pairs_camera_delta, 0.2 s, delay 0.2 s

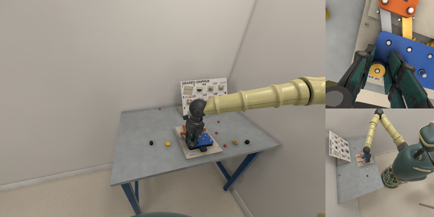R 167 187 638, 0 82 57, 97 -14 20, 26. Base. Camera 576, 0 -82 -57

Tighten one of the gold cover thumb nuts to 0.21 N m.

position x=+0 y=+0 z=+0 rotation rx=+0.0 ry=-0.1 rz=+0.0 grip=+15 | base forward=+0 left=+0 turn_left=+0.0
